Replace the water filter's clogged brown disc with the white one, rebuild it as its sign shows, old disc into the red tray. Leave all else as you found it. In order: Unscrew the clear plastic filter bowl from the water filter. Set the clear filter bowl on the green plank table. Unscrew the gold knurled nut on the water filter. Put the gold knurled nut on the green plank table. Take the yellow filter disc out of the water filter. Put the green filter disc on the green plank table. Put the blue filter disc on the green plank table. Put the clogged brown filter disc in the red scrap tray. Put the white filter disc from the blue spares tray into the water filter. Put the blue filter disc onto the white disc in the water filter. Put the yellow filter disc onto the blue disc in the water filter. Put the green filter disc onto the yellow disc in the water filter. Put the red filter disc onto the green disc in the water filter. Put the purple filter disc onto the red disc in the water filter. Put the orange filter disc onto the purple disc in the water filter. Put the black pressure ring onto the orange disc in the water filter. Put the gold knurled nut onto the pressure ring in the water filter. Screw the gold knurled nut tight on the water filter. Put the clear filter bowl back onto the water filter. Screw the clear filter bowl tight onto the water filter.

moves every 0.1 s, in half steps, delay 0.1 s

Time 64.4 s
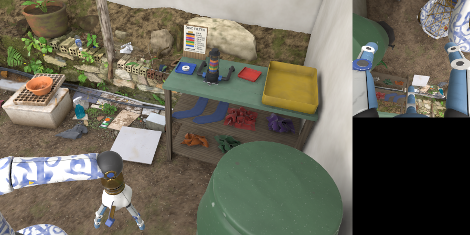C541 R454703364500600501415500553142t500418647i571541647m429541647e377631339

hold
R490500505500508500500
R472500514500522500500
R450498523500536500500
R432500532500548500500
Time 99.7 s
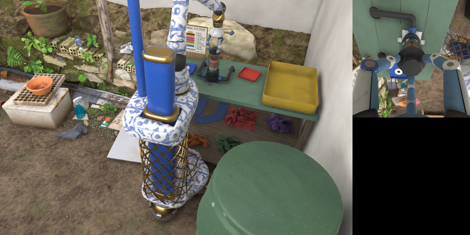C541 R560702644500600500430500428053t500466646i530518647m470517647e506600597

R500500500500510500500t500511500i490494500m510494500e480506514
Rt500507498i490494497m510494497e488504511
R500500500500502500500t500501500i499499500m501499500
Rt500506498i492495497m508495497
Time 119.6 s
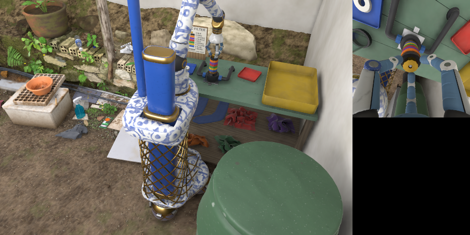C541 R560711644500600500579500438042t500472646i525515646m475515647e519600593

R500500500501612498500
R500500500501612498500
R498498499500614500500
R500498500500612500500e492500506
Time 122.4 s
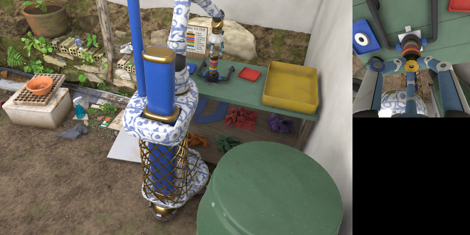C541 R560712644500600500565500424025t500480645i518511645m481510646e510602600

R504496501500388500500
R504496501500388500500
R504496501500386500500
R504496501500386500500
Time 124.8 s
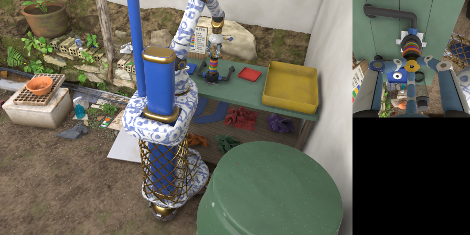C541 R560711644500600500440500420025t500480645i519511645m482510646e528601586

R503500499500448500500e571520452
R504498499502468501500e553516461
hold
hold
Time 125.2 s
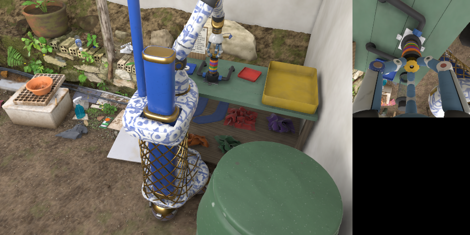C541 R560711644500600500462500407025t500480645i518511645m481510646e538604579

hold
Rt500510496i486491493m516492493
Rt500501500i499500500m501500500e508504494
Rt500499500i501500500m499500500
Rt500498500i501500500m499501500
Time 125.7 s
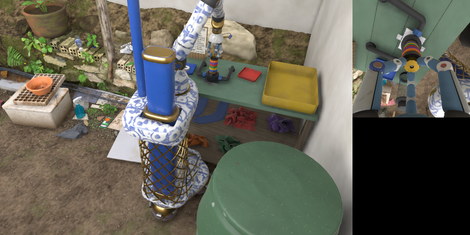C541 R560711644500600500462500407028t500480645i519512646m480511646e539604578

Rt500498499i502500499m500500499
R501502498500508500500t500497500i503501500m500501499
R501502498500548500500m499501499e496498505
R500500500500590500500
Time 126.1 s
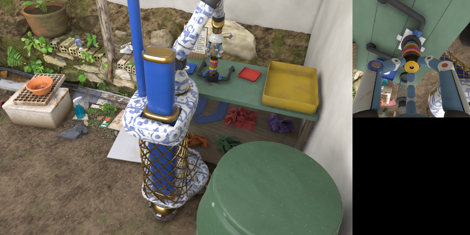C541 R560711644500600500456500410033t500477645i521513645m477513646e539604579

R500500500501608498500
R497500501501612498500
R498498499500610500500t500498500i502501500m499501500
R500498500500610500500t500496501i502501501m498501501
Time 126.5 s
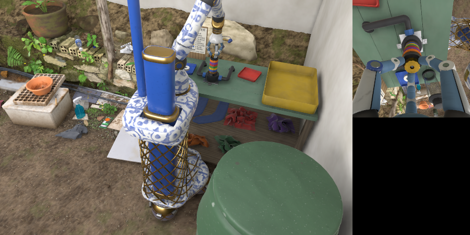C541 R560711644500600500405500470035t500476645i522513646m477513646e534602582

R500498500500612500500i502501501
R500500500502612501500t500497501i502501501
R500500500503612499500
R500498500501612498500i501500500
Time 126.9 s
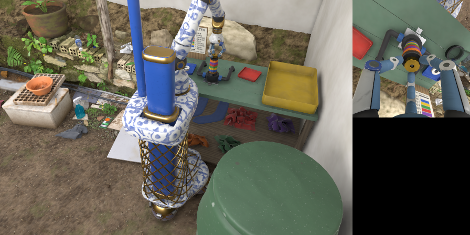C541 R560711644500600500414499551040t500472646i524515647m475514647e529601585

R500498500500612500500
R500500500500612500500
R500500500500612500500
R500498500500612500500
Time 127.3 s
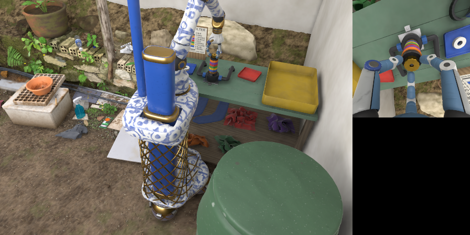C541 R560711644500600500481500598041t500472646i525514647m475514647e526601587

R500498500502612501500
R500500500503612499500
R498500499501612498500
R498500499500610500500
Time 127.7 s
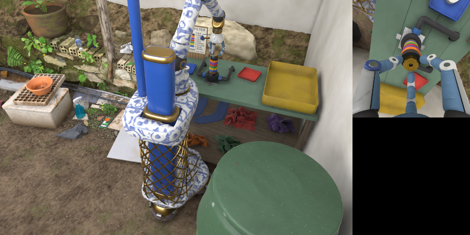C541 R560711644500600501561499579041t500472646i525514647m475514647e522600589

R500500500500612500500
R502500501500612500500
R500500500502612501500
R500498500501610498500
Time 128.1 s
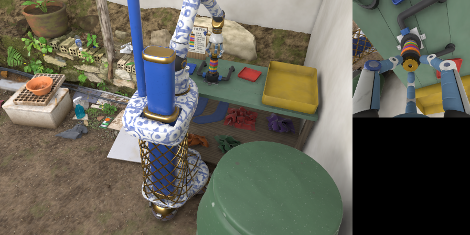C541 R560711644500600500600500507041t500472646i525514647m475514647e520600592

R500498500501612498500
R500500500500612500500
R498500499500612500500
R498500499501612498500
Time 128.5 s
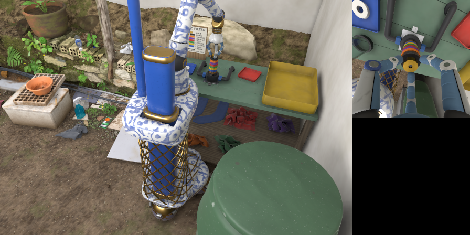C541 R560711644500600500571500430041t500472646i525514647m475514647e517600594

R500500500501612498500
R500500500500612500500
R500498500500610500500
R500498500501608498500e492500504
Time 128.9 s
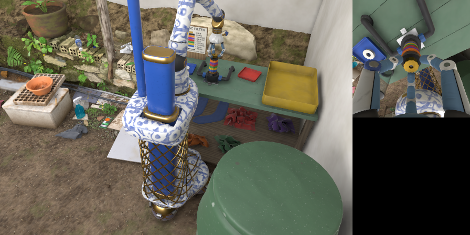C541 R560711644500600500495500400041t500472646i525514647m475514647e514601596

R500500500501590498500
R500500500500570500500
R498502499499560502500e464510532
R498500499500552500500e441518550
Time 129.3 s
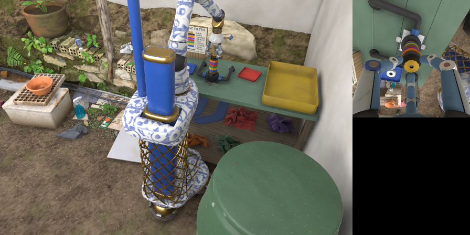C541 R560711644500600499437499423041t500472646i525514647m475514647e510602600

R499496504501528498500
Re485504512
hold
hold
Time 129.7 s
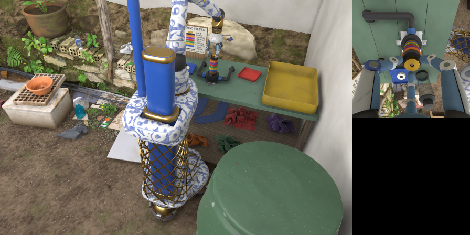C541 R560711644500600500423500436041t500472646i525514647m475514647e505603604

R498500499500504500500t500503500i497498500m504498500e490504509
R501500498500510500500t500509500i492495500m508496500e484508516
R500500500t500502500i497498499m503498499e490506511
Rt500510496i487492494m513493494
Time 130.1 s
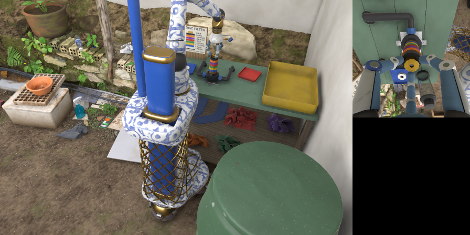C541 R560711644500600500421500439032t500477646i521512647m479512647e503604606

Rt500502500i499500500m501500500
R500500500500492500500t500503501i501501501m499501501
R500498500500454500500t500505498i491495496m509495496e498502499
R500500500500412500500t500514493i479487488m521488488
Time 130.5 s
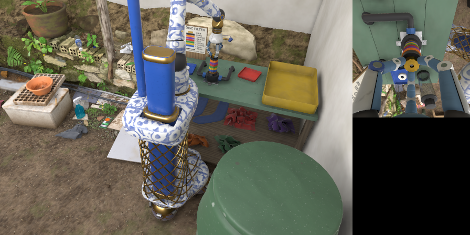C541 R560711644500600500425500434030t500478647i521512647m480511647e503604606

R500500500500390500500t500522488i471482480m530483480
R500498500500386500500i472483481m528485481
R502498501500388500500t500520489i473484482
R502498501500388500500
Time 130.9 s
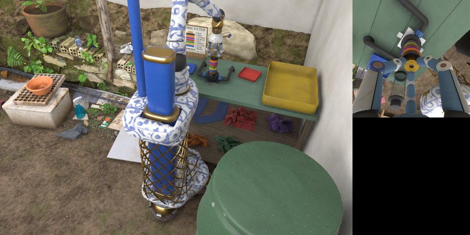C541 R560711644501600500496500400026t500480645i518511645m481510645e507603602

R502498501500386500500
R502498501500386500500
R502498501500388500500
R502498501499388502500
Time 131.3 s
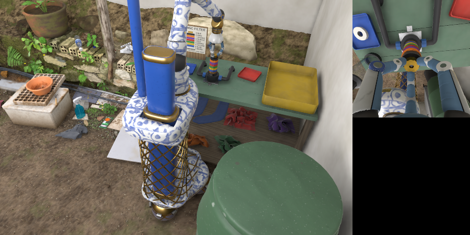C541 R560711644501600500579500439026t500480645i518511645m481510645e511601598

R502498501499386502500
R502498501500388500500
R502498501500388500500m529487482
R504498501500388500500
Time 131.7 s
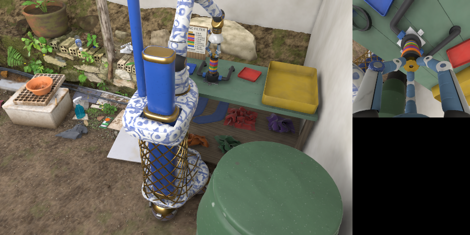C541 R560711644500600500600500509026t500479645i518510645m481509645e514601596

R504498501500388500500
R502498501500388500500
R502498501500386500500
R501498503500388500500
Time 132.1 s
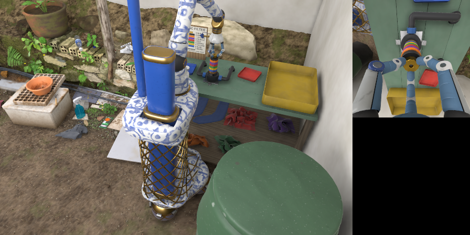C541 R560711644500600500559500581026t500479645i519510645m482510645e517600593

R502498501498388499500
R502498501498386499500
R501498503499386502500
R502498501499388502500
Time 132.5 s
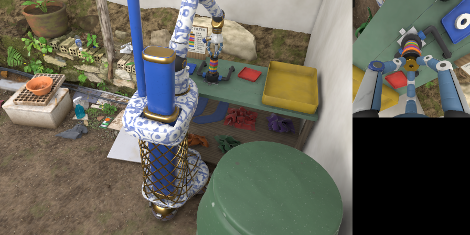C541 R560711644500600500478500597026t500479645i519510645m482510645e520600591

R502498501500388500500
R502498501500386500500
R502498501500388500500i472486482
R502498501498388499500
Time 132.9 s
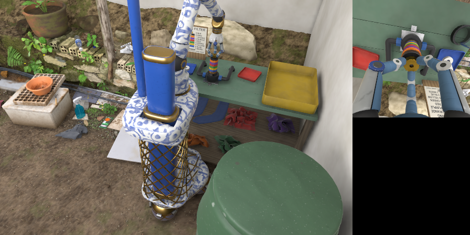C541 R560711644499600500412500547026t500480645i519510645m483510645e523600589

R502498501498388499500
R502498501500386500500
R502498501500388500500
R502498501500392500500
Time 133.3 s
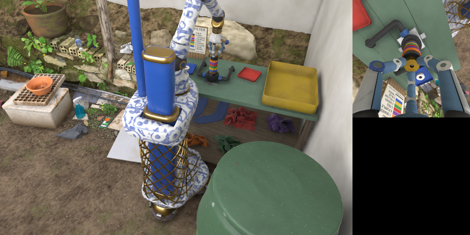C541 R560711644500600500406500465026t500480645i519511645m482511645e525601587

R503498499500410500500
R503498499500432500500e519502487
R503500499497444501500e548510470
R503500499498450499500e575520454
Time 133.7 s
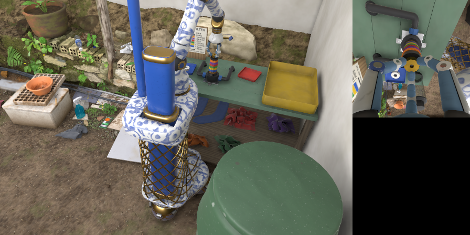C541 R560711644500600500444500417026t500480645i519511645m482511645e531602584

R504498499500466500500e557518462
hold
hold
hold
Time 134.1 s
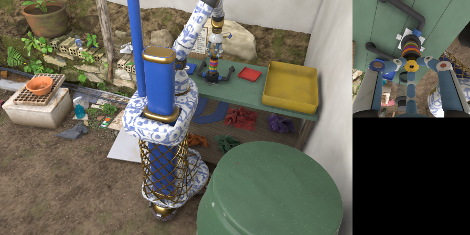C541 R560711644500600499462499407026t500480645i518511645m481510645e538604579

Rt500511495i484491492m517491491
R504500499t500501500i498499500m502499500e508504494
Rt500499500i501500500m499500500e509504492
R503502499t500498500i501501500m499500500
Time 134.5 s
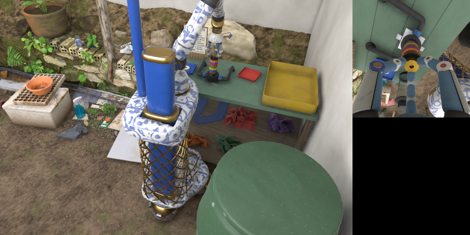C541 R560711644500600499462499407029t500479645i519512646m479511646e539605578

Rt500498499i502501499m500501499
R500502500500510500500t500498500i503501500m500501500
R500500500502548501500t500497500i503501500m499501499e495498503
R500500500503588499500t500498500
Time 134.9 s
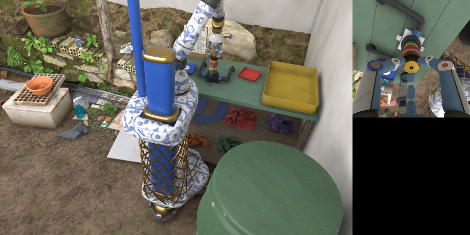C541 R560711644500600500448500414033t500476645i521513645m478513646e539604578

R500500500501608498500
R498500499500612500500
R500498500500612500500t500499501i501501501m499501501
R500498500500612500500t500497501i502501501
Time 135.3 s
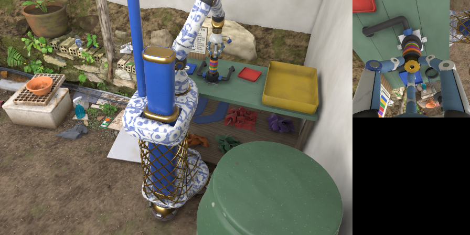C541 R560711644500600500402500480036t500475645i522513646m477513645e534602582

R500498500500612500500m498501501
R500500500501612498500t500497501i502501500
R500500500501612498500m499501500
R500498500502612501500
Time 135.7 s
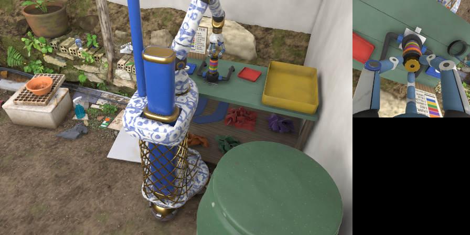C541 R560711644500600500420500560041t500472646i524514646m475514646e529601585

R500498500502610501500
R500500500500612500500
R498500499500612500500
R500500500501612498500
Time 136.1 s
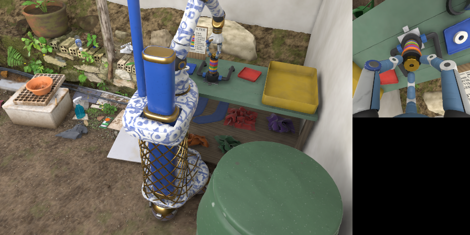C541 R560711644499600500492500600042t500471646i525515646m475514646e526601587

R500498500501612498500
R500500500500612500500
R500500500502612501500
R500500500502612501500
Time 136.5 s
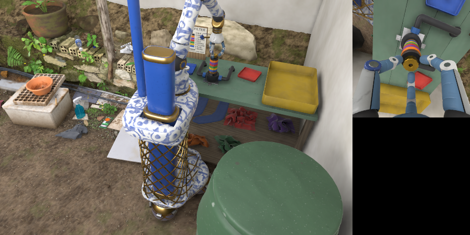C541 R560711644500600500569500572042t500471646i525515646m475514646e523600589

R498498499500612500500
R500498500500612500500
R500500500501610498500
R500500500501610498500
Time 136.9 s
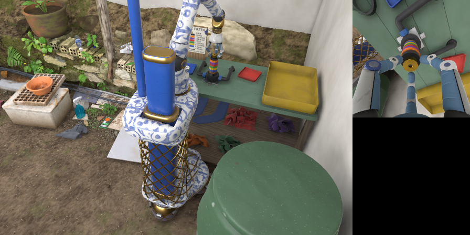C541 R560711644500600500600500497042t500471646i525515646m475514646e520600591

R500500500500612500500
R500500500500612500500
R500500500501612498500
R498498499501612498500
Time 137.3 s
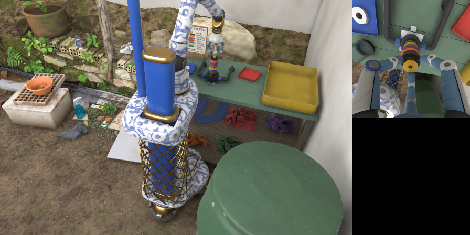C541 R560711644500600500564500423042t500471646i525515646m475515646e517600594

R498498499502612501500
R500500500500612500500
R500500500500612500500
R500500500501608498500
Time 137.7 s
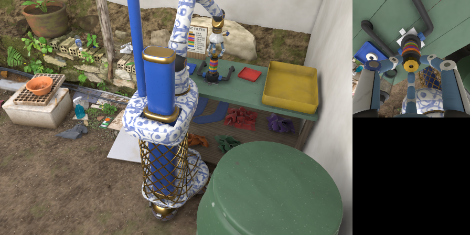C541 R560711644500600500485500401042t500471646i525515646m475515646e514601596

R500500500501588498500
R500500500500566500500
R500500500499554502500e480506521
R500500500500550500500e453514545
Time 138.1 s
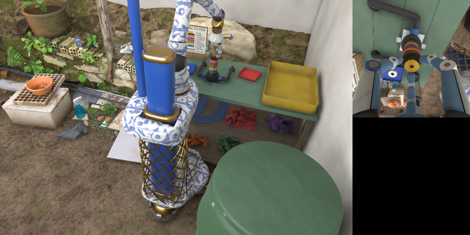C541 R560711644499600500435499424042t500471646i525515646m475515646e511601599

R497500501500534500500e452514541
R497498501
R503498499500502500500
R503500499
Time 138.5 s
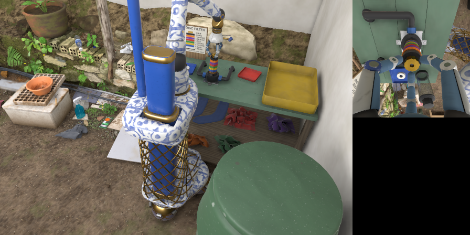C541 R560711644500600500424500435042t500471646i525515646m475515646e505603604

Rt500501500i499499500m501500500
R500500500498504499500t500507500i494496500m506497500e491504508
R500500500500510500500t500511500i490494500m510494500e483508513
R500500500500508500500t500502499i497498499m503498499e486506510
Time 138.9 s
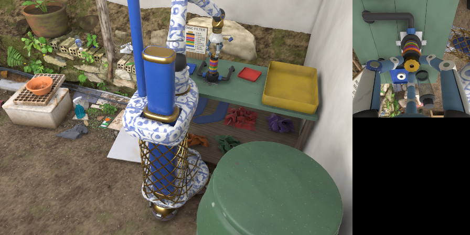C541 R560711644500600500422500438032t500477647i521512647m479512646e503604605

Rt500508496i489494495m511493495e494502504
Rt500515492i480489488m518489489
R500498500500498500500t500516493i479488489m520489489
R500498500500462500500t500514494e496500501
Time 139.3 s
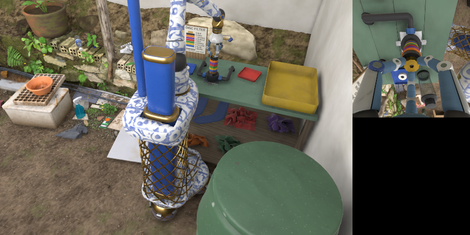C541 R560711644500600499421499439026t500479645i519511645m481510645e503605606

R500498500500418500500
R500496500500394500500t500515493i480488488m520489488
R500496500500386500500t500517492i477486486m523488486
R500496500500386500500t500519490i475485483m526486483
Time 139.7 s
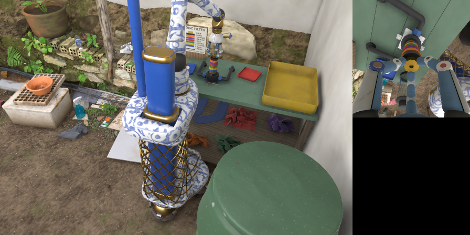C541 R560711644500600499481499402026t500480645i518511646m481510645e505603603

R502496501500388500500t500520489i473484482m527486482
R502496501500388500500
R502496501499388502500i474484482
R502496501499386502500
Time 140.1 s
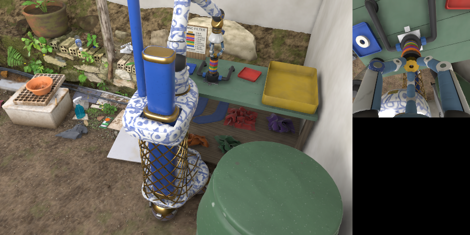C541 R560711644500600499562499421026t500480645i518511645m481510645e510602599

R502496501502388501500
R502496501502388501500
R502494501500388500500
R502494501500388500500
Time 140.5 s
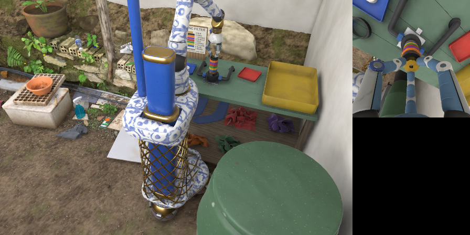C541 R560711644500600500600500494026t500480645i518511645m481510645e513601596

R504494501500386500500
R504494501500388500500
R502494501500388500500
R502494501500388500500
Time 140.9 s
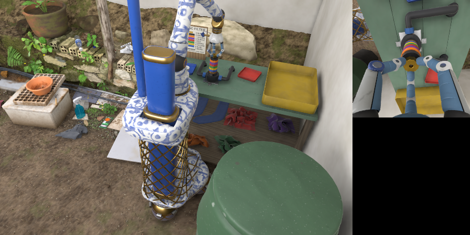C541 R560711644500600501570500571026t500479645i518510645m481510645e516600594

R502494501498386499500i474485483m527488483
R502494501498386499500
R504494501499388502500
R504494501499386502500
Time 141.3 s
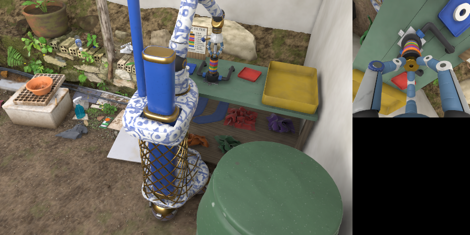C541 R560711644500600500493500600026t500479645i519510645m482510645e519600592

R502494501500386500500
R502494501500388500500
R502494501500388500500
R502494501500388500500
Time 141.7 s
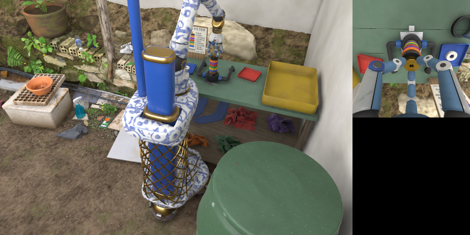C541 R560711644499600500414500551026t500480645i519510646m483511645e521600590

R502494501500388500500
R500496500500388500500t500520490i472486482m525485483
R500498500500386500500
R500498500498388499500
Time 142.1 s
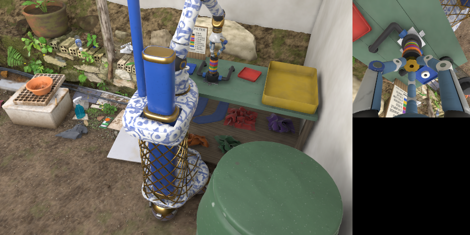C541 R560710644500600500402500480025t500480645i519510646m483511645e524600588

R502498501498388499500
R502500501500408500500
R503500499500430500500e516500489
R501500498499442502500e543508472
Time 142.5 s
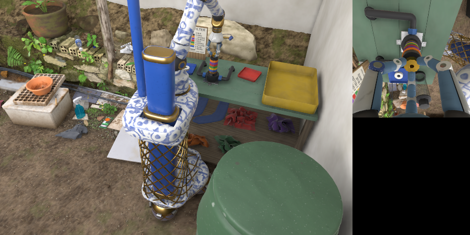C541 R560710644500600500438500422025t500480645i519511646m482511645e527601586

R501502498499446502500e573520453
R503498499500462500500e565520457
hold
R502498501
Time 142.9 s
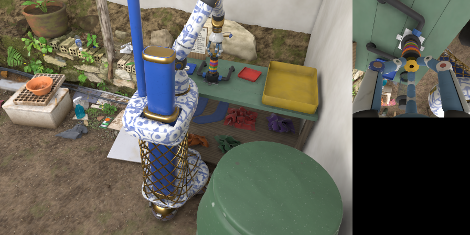C541 R560710644500600499462500407026t500480645i518511646m482511645e538604578

hold
hold
R502490501t500518491m525486484
R503478499i474486483e498496489
R501466498500514500500e496494482
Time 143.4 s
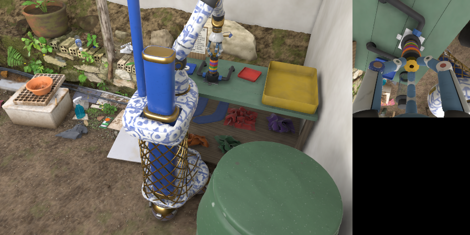C541 R560708644500600500462500407026t500480645i518511646m482511645e538603577

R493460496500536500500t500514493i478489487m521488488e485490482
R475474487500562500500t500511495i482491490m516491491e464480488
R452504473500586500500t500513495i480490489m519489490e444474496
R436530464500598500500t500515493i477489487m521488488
